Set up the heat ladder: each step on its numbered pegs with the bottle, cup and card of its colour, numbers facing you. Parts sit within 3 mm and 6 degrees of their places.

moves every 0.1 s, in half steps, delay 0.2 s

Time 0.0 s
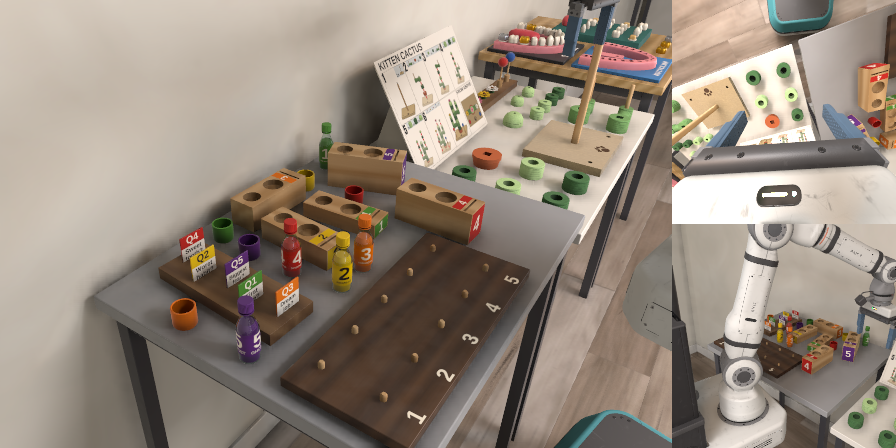C533 R622584539500600499426500433110e656493459

hold
B498500504
B492500514
B485500529
B477500546
R499500498 B471499562
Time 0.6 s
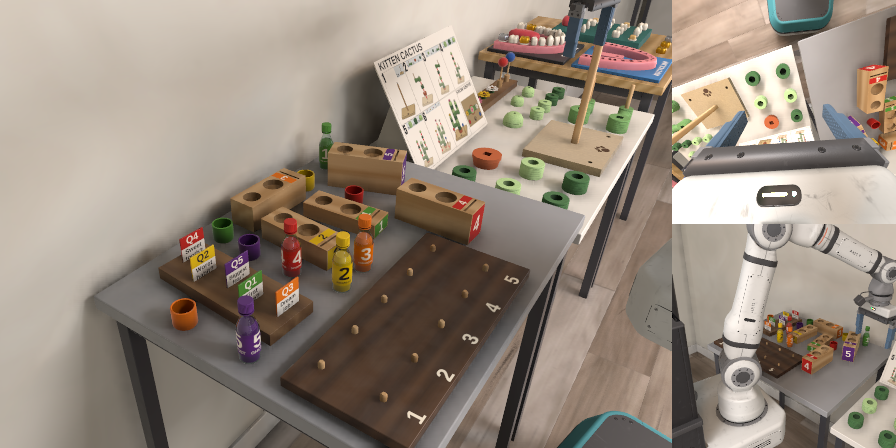C533 R622584537500600499427500432110e657493458

R496500497 B465499578
B461499591
B458498601
B457498610
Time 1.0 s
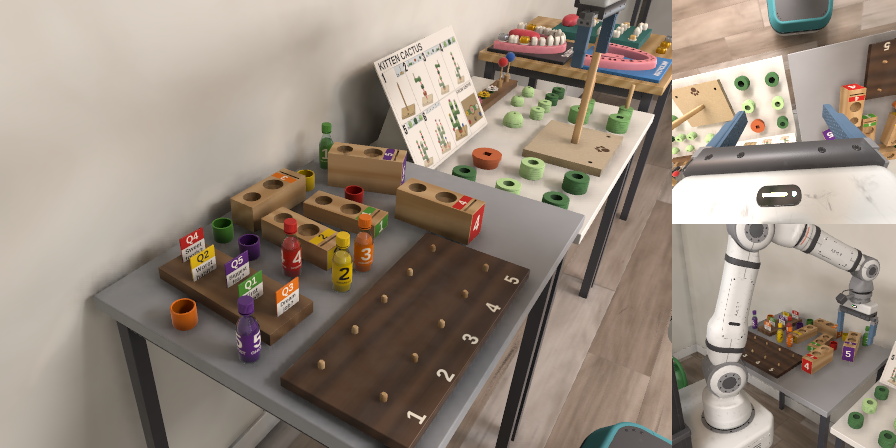C533 R619584521500600499435500424110e662493449

R499500498 B458498614
R497500499500498500500 B460497616
B463496613
B468496606
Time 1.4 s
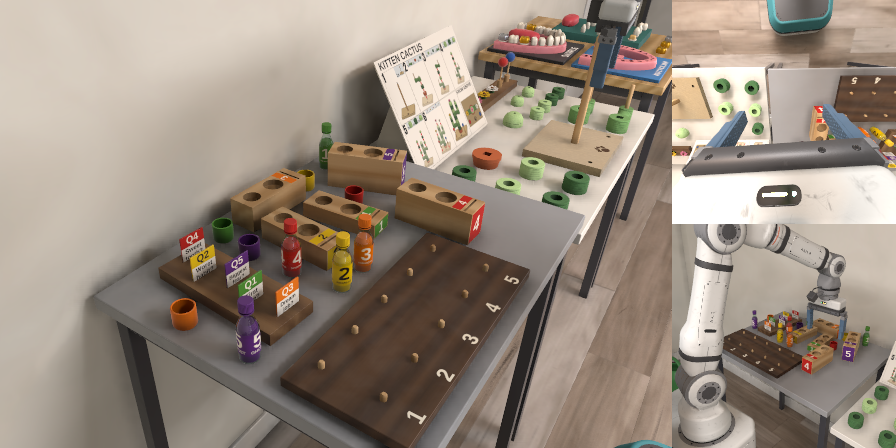C533 R616584496500600500451500413110e673493434

B474495592
R501502502 B480494573
R502502504 B487494550
R499500503500502500500 B495494529
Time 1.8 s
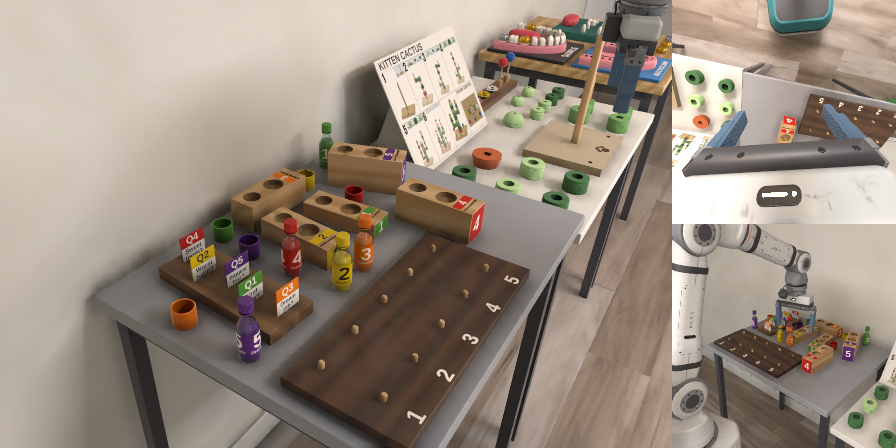C533 R612584471500600500471500404110e681493421

R500500504 B503493523
B512493531
B521494547
B529495569
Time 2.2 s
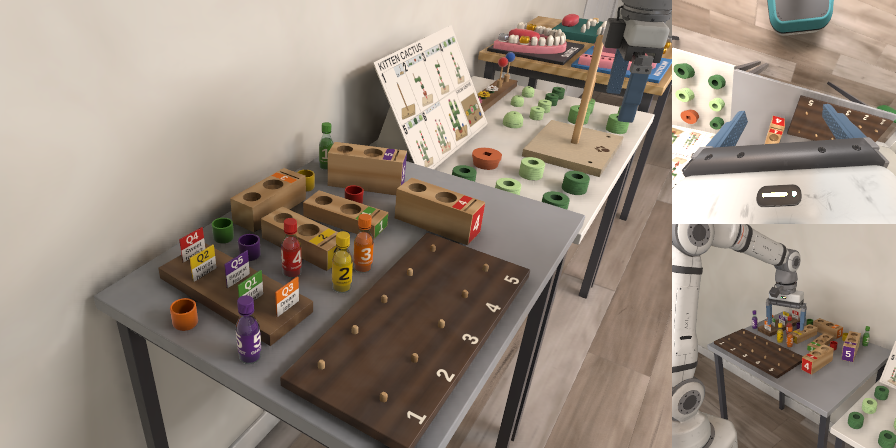C533 R610584465500600500475500403110e681493417

R496500497 B535497591
B540499609
R498500496 B544502621
R499502498500498500500 B547505627
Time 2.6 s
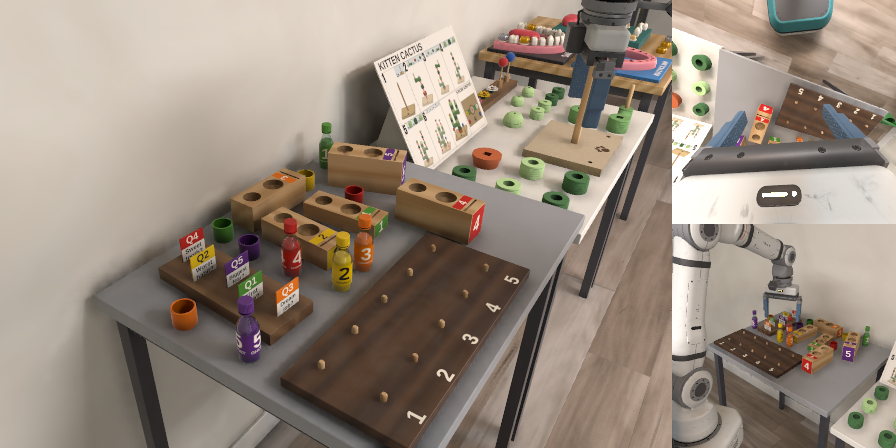C533 R594584460500600500482500402110e669493417

B547506627
R500500500 B545509623
B542512609
B537514590
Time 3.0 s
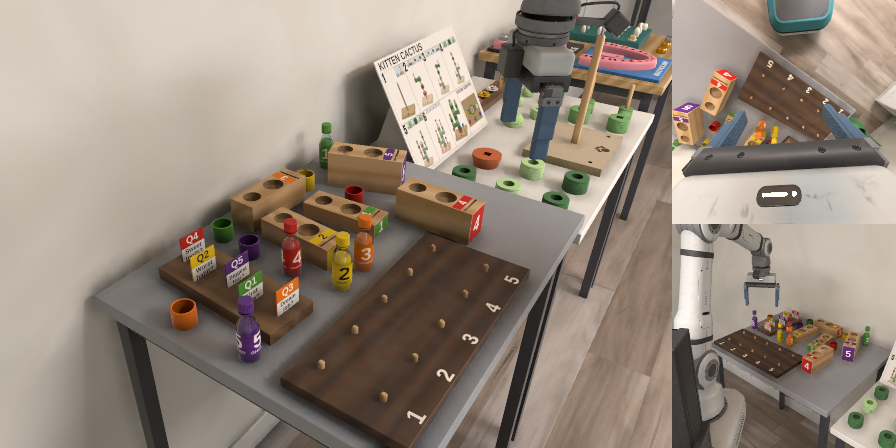C533 R562584432500600500509500400110e648493412

B529515568
R504498507500502500500 B521519535
R501500502 B511521509
B505522490
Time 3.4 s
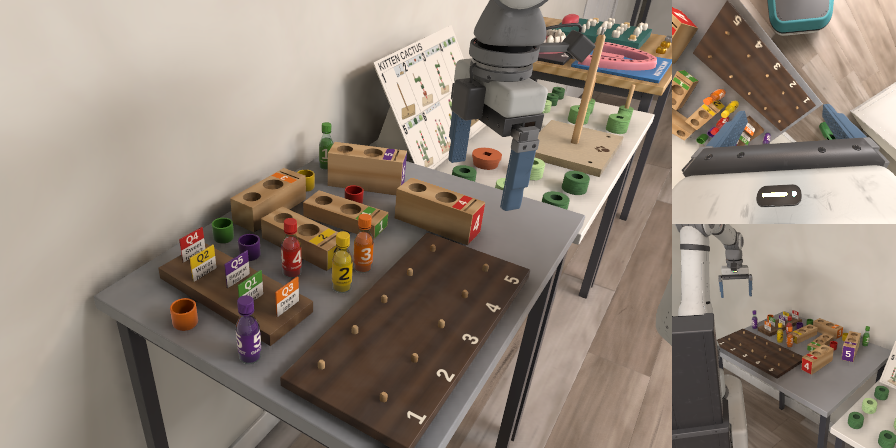C533 R544584404500600500531500405110e631493402

R505496504 B509522475
R498500501 B519522459
R494504501 B528520438
B535519417
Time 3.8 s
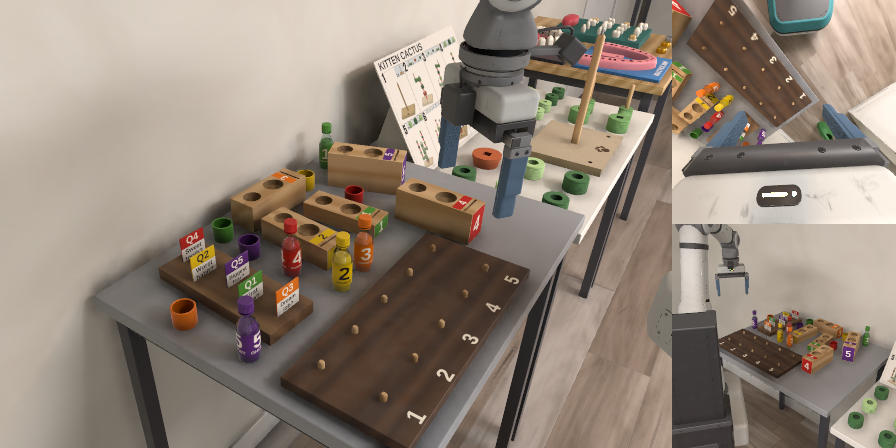C533 R540584399500600500533500406110e626493400

B541516400
R501500502500502500500 B544514388
R497502504 B544512382
B542510382
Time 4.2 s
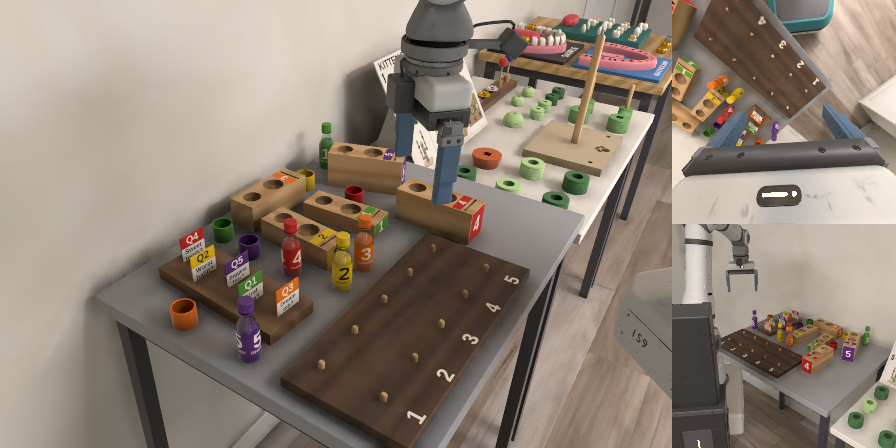C533 R527584407500600500525500403110e612493399

B538507392
B531505403
B521504416
R504496498 B512501440
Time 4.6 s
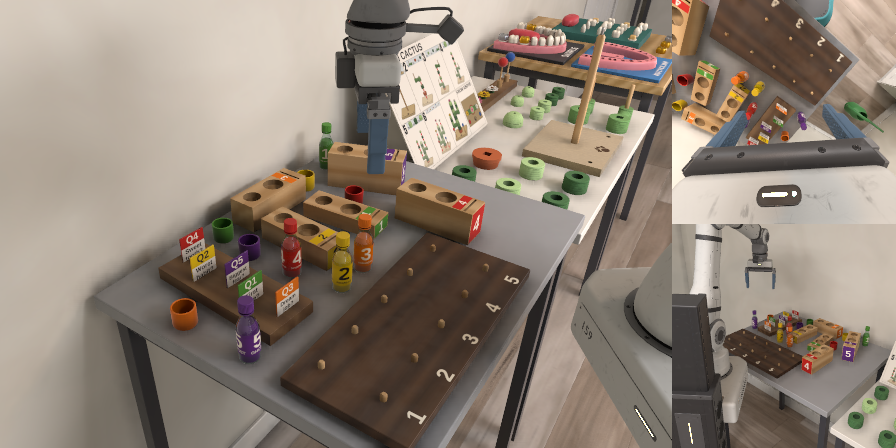C533 R511584427501600500504500400110e596493402

hold
R499500498500498500500
hold
R499500498
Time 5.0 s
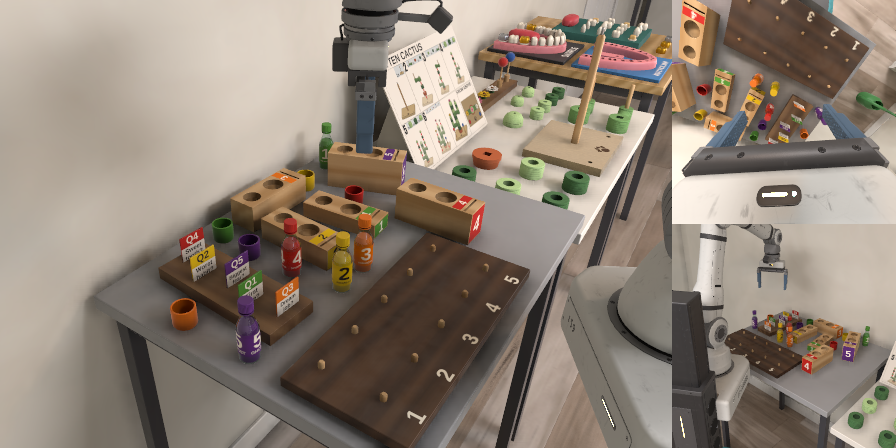C533 R512584439501600500492500400110e591493404

hold
hold
hold
hold
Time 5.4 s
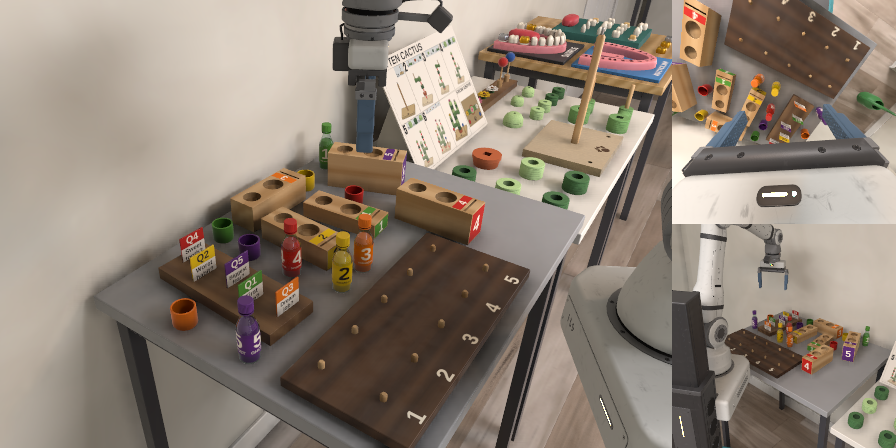C533 R512584439501600500492500400110e591493405

hold
B500500500
R500506500
R500518500e500518500
R500534500e500536500
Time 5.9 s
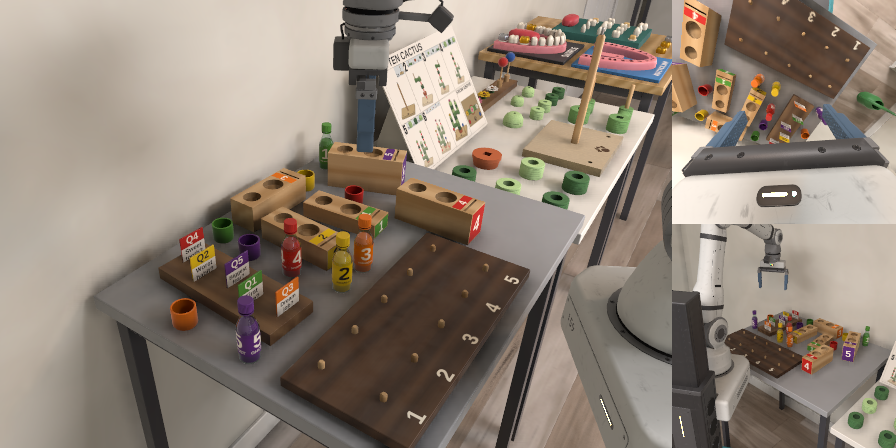C533 R512584439501600500492500400110e591493405

R500548500e500546500
R500552500e498544501
R500548500e498542501
R500542500e500540500
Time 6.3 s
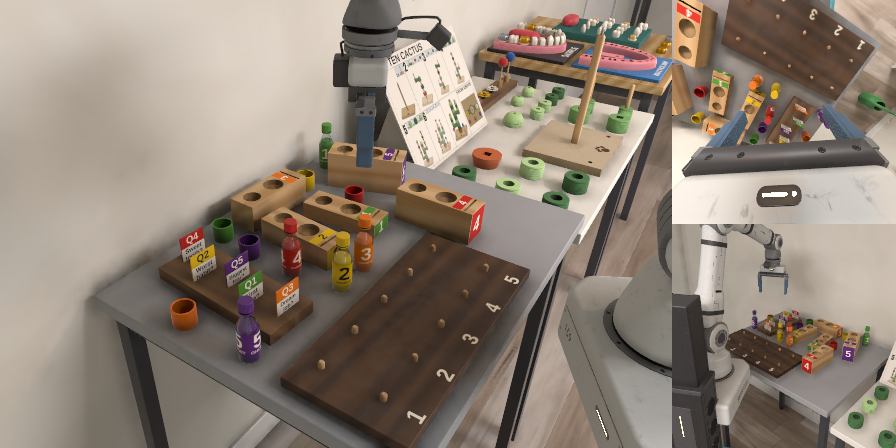C533 R512591439501600500492500400110e591499405

R500538500e500540500
R500538500e500540500
R500532500e504540498
R500518500e505532497
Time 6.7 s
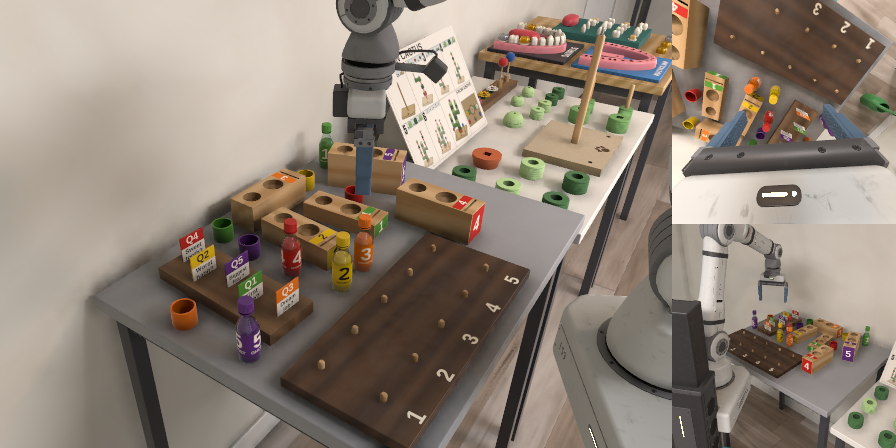C533 R512601439501600500492500400110e590508405

hold
hold
hold
hold
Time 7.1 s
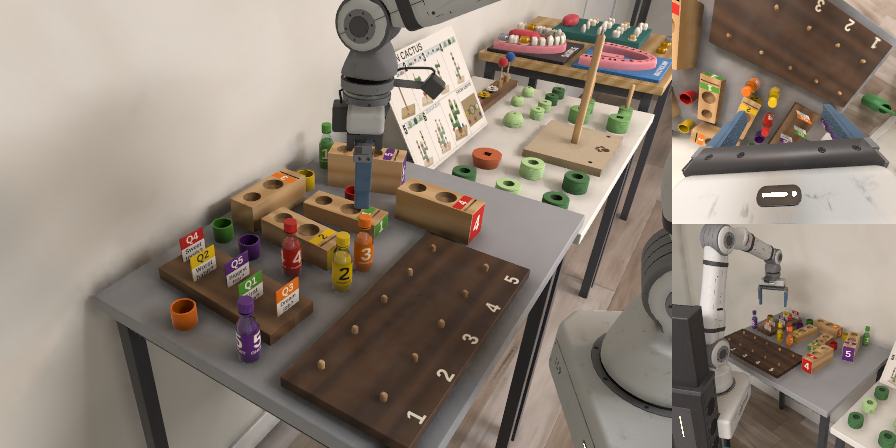C533 R512605439501600500492500400110e591514405

R501502502500500500466
R502502512500502500500
R501504529500508500500
R503514566500516500500
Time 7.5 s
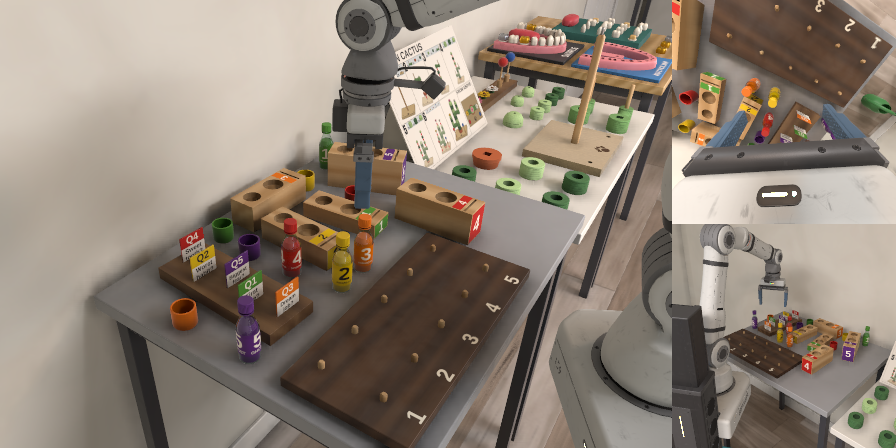C533 R512605440501600500492500400109e591514405

R504530604500524500500
R504556629500530500500
R506578637500532500500
R507592640503532501500
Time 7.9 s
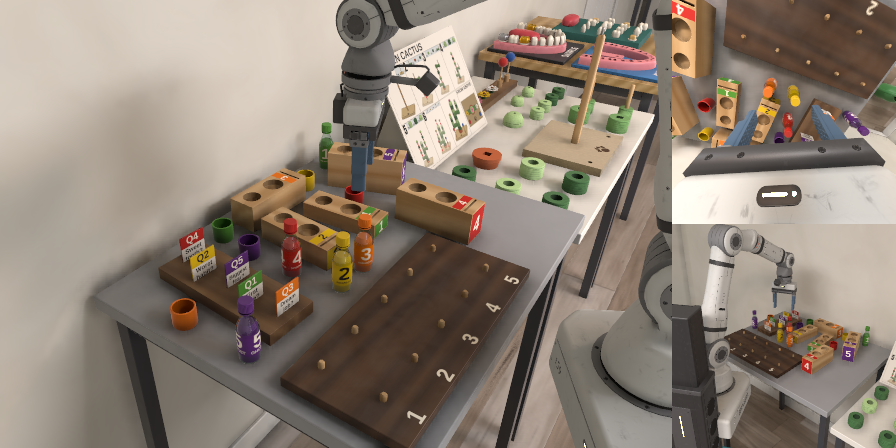C533 R512608453501600499481500402078e586516410

R507596640503532501500
R506596625503530501500
R504596604503526501500
R503586566503516501500
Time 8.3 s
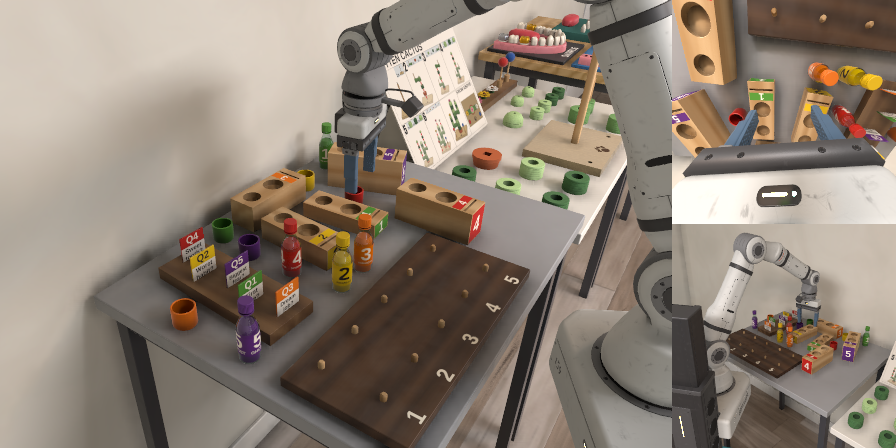C533 R513626482500600499459500409076e574525428

R500574531
R499550507500502500500
R500526500
R500510500
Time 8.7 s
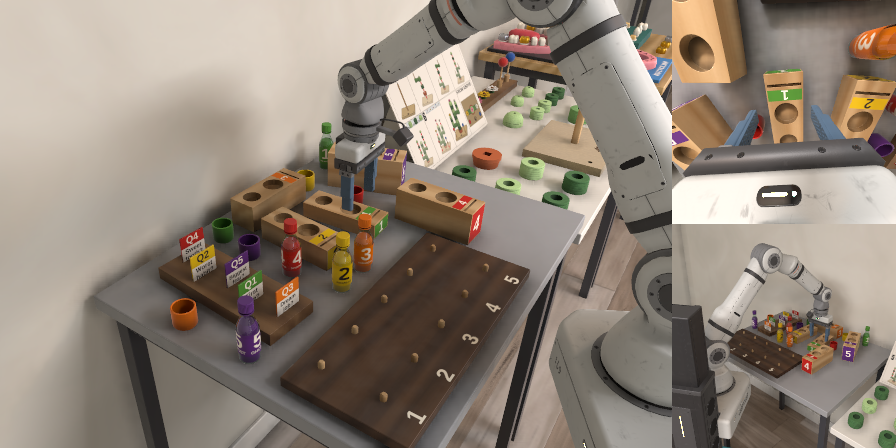C533 R514646497500600500448500415076e567535442

hold
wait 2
R497502499
R495506498
R496518497
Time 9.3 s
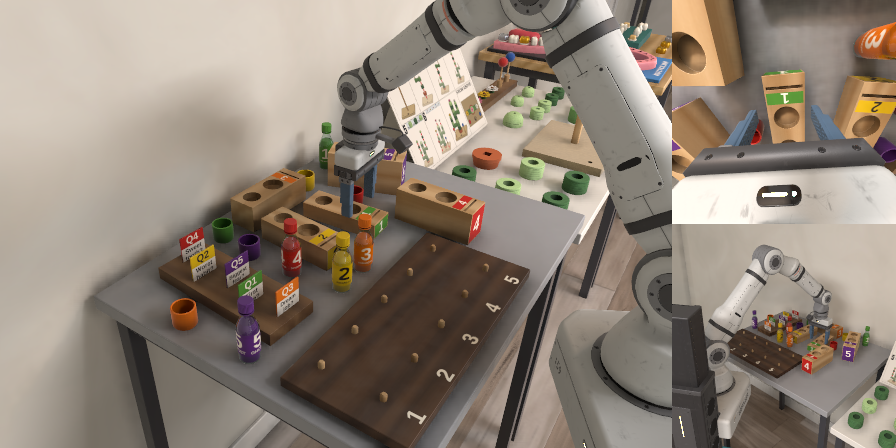C533 R514648497500600500447500415076e566536443

R499526498
R499532498
R500532500
R500522500
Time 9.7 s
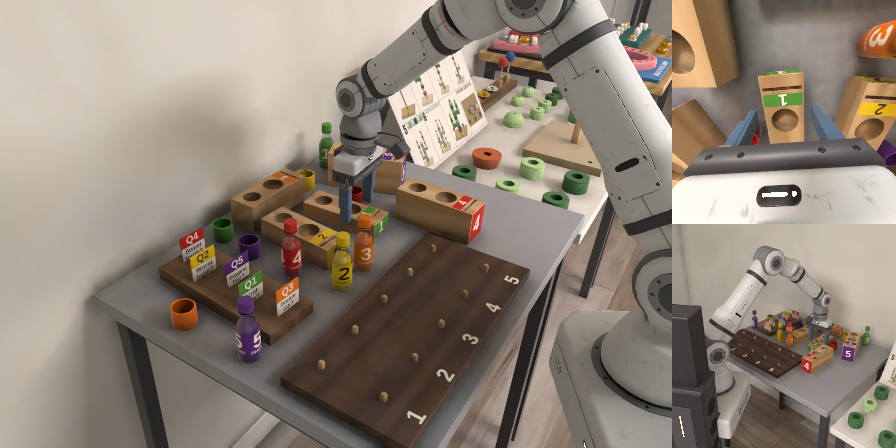C533 R513652497500600500447500415076e564538444

R500510500
R500504500
hold
hold
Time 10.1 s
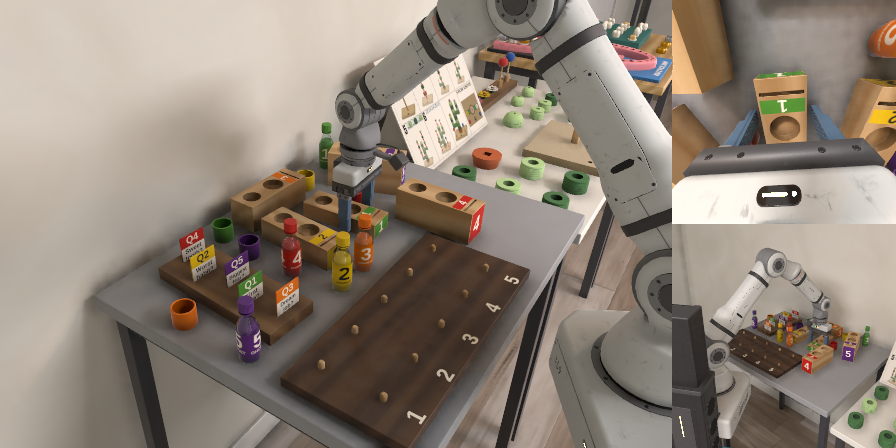C533 R513656497500600500447500415076e563540446

R502500499500500500474
hold
hold
hold
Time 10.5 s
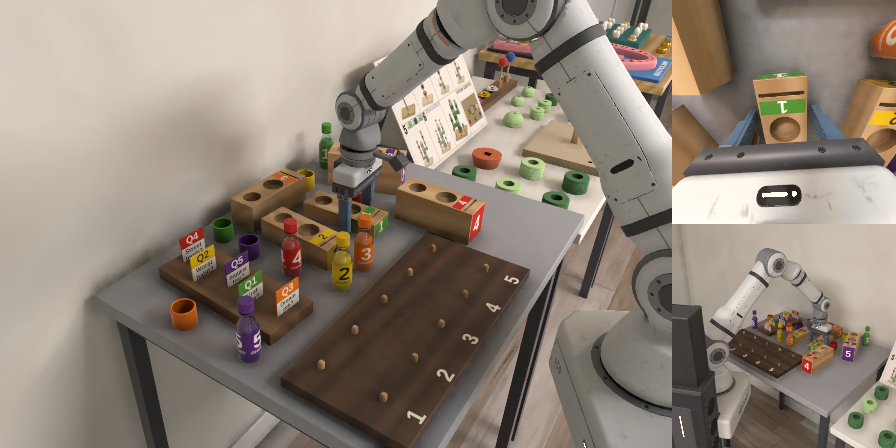C533 R513657497500600500448500415076e563540446

hold
hold
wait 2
R500486500500500500490
R499466498
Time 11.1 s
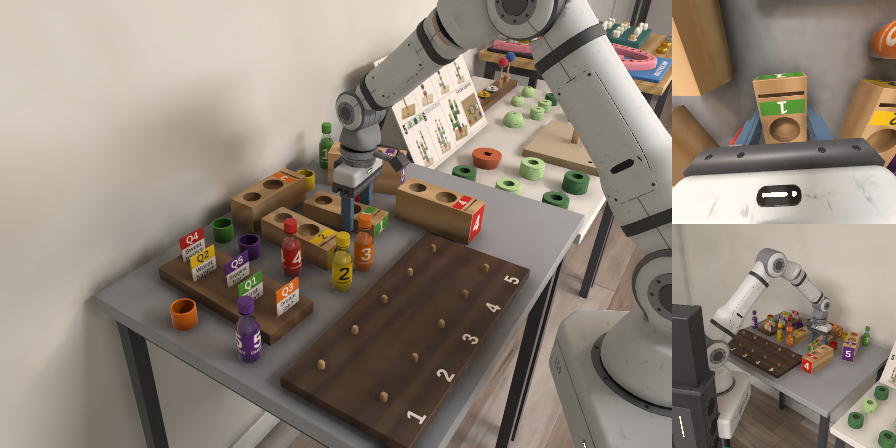C533 R513657497500600500448500415058e563540446

R498432488
R500402469
R500386430501502502500
R499386394
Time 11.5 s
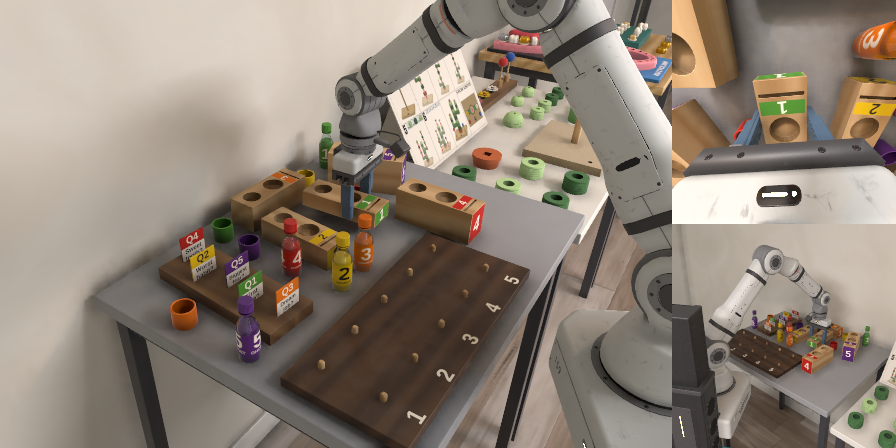C533 R513650496500600500447500415058e565537443

R498396370500502500500
R496414362
R497446360499502498500
R498476357
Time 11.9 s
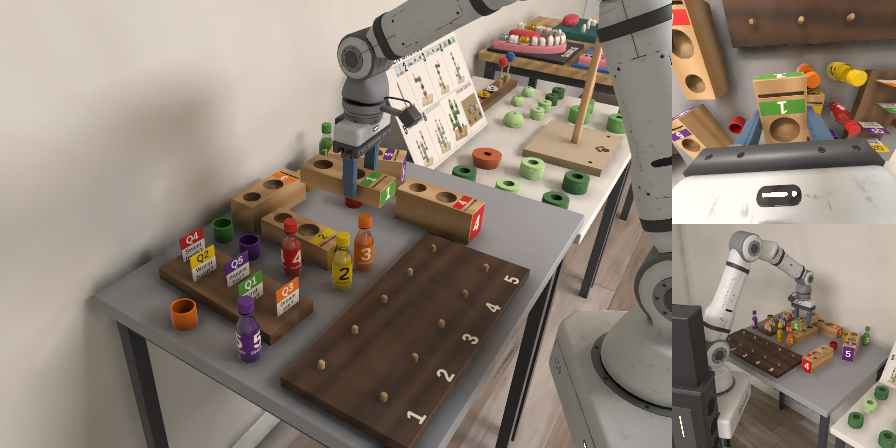C533 R513624472500600501446500416058e576523425

R498494357498502501500
R498502357498502501500
R497508355498502501500
R497518355498502501500
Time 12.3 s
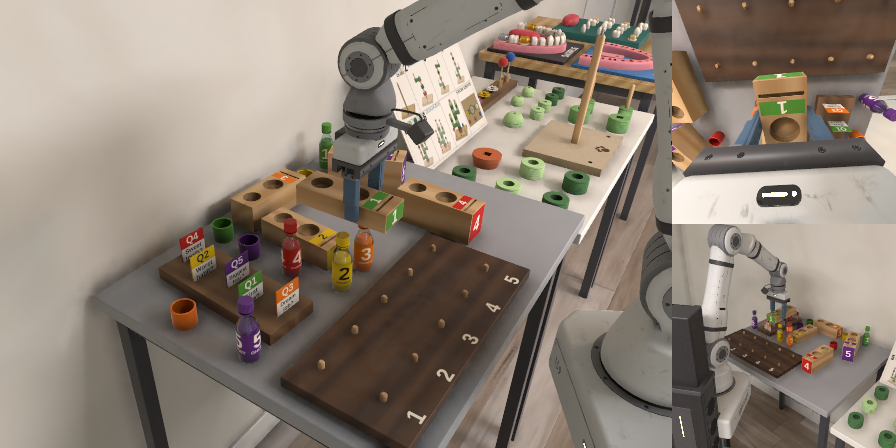C533 R513619442500600501445501416058e585516409

R498534357497502499500
R498548357497502499500
R495564361498502501500
R498574370498502501500
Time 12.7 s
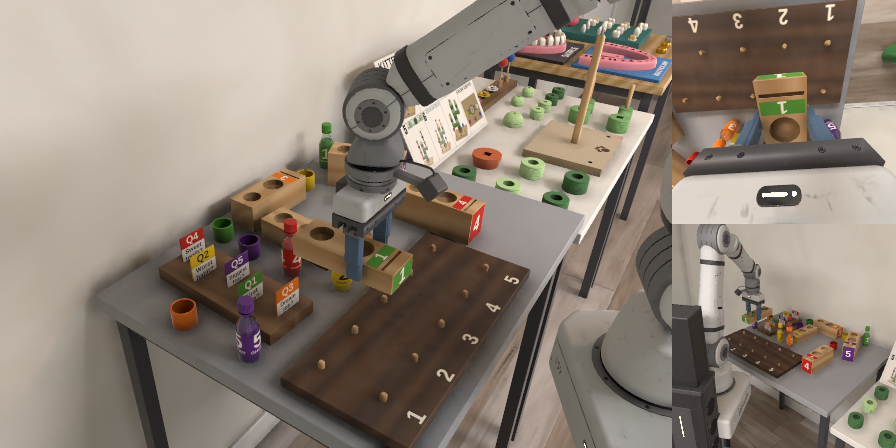C533 R513625412500600501444501417058e589514400

R499576406
R500572444
R500558473
R500542491
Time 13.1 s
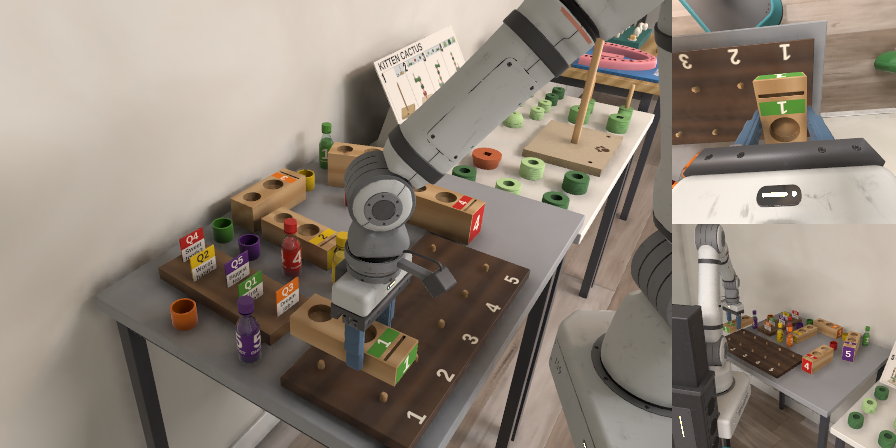C533 R513638390500600501443501418058e581516394

R500524500
R500510500
R500502500
hold
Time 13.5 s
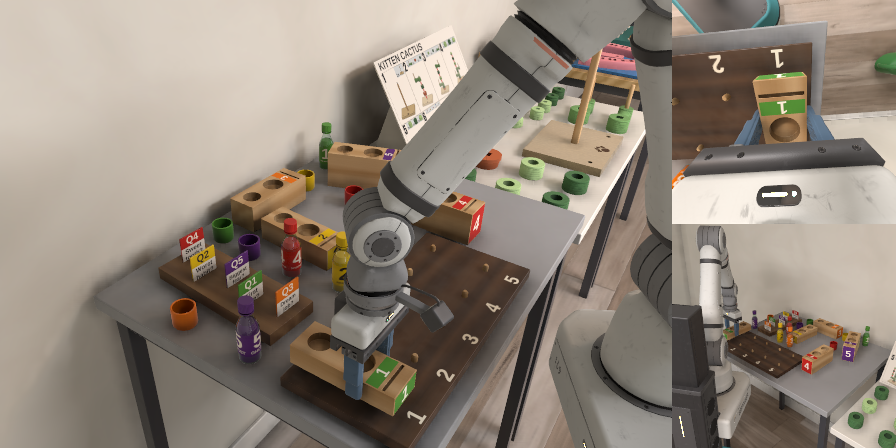C533 R513648387500600500443500418058e573519392

hold
R500500504500502500500
R499500507
R501502506500502500500
R501504502
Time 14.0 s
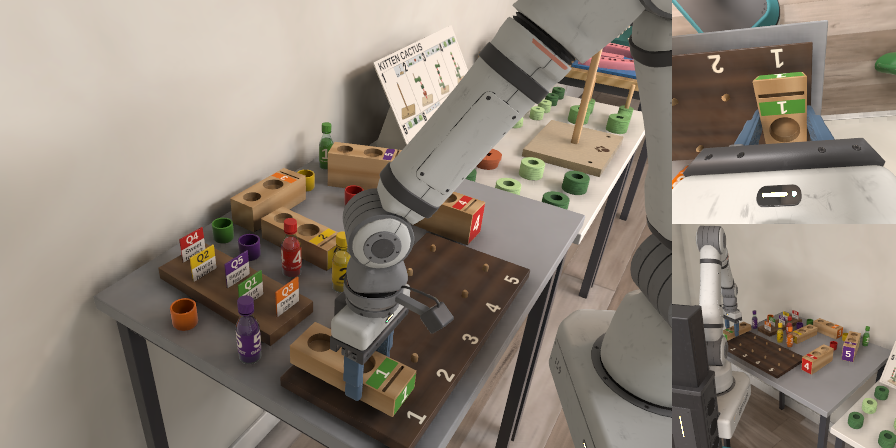C533 R513648387500600500443500418058e573519392

R500506500
R500508500
R500510500
R500510500
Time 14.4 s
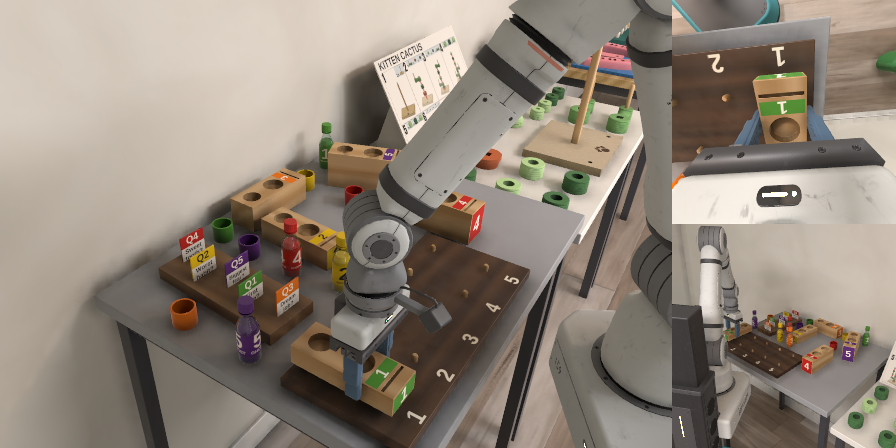C533 R513649388500600500442500419058e572520393

R498512501
R499514503
R499508503
R498506501
